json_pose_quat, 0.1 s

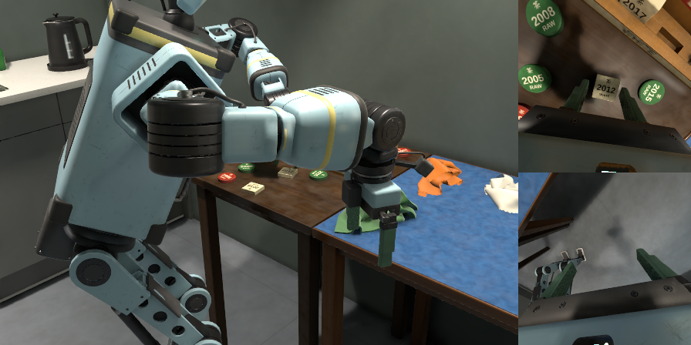R 336 -507 956, 0 0 -100, 0 -100 0, 110. L 416 194 800, 15 18 -97, 78 -63 0, 56. Base. Camera -29 -1198 1442, 23 88 -42, 96 -27 -4
{"right": {"position": [0.336, -0.507, 0.956], "rotation": [0.000, -1.000, 0.000, 0.000], "gripper": 0.110}, "left": {"position": [0.416, 0.194, 0.800], "rotation": [0.051, -0.897, -0.427, -0.108], "gripper": 0.056}, "base": [0.000, 0.000, 0.000]}

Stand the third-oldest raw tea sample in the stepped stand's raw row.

{"right": {"position": [0.336, -0.507, 0.957]}, "left": {"position": [0.409, 0.225, 0.821], "rotation": [0.019, -0.870, -0.488, -0.066], "gripper": 0.068}}
